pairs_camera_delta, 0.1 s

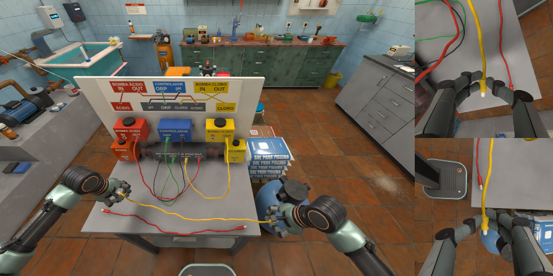R 246 321 572, -25 54 80, -9 -84 54, 5, tips 0 -10 144, 12 10 146, -12 13 146. L -363 249 641, 5 54 84, -51 74 -44, 5, tips 0 11 144, 12 -10 145, -12 -13 146. Base. Head 0 46. Camera 762, 0 -69 -72

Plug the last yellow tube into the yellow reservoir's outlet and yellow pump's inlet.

R: position x=-1 y=+1 z=-2 rotation rx=+0.1 ry=+0.0 rz=+0.1 grip=-5 thumb thumb_x=+0 thumb_y=+30 thumb_z=-19 index index_x=+0 index_y=-26 index_z=-14 middle middle_x=+0 middle_y=-26 middle_z=-13 | L: position x=-1 y=+1 z=+0 grip=-5 thumb thumb_x=+0 thumb_y=-30 thumb_z=-19 index index_x=+0 index_y=+24 index_z=-13 middle middle_x=+0 middle_y=+26 middle_z=-13 | base forward=+7 left=-16 turn_left=-1.1
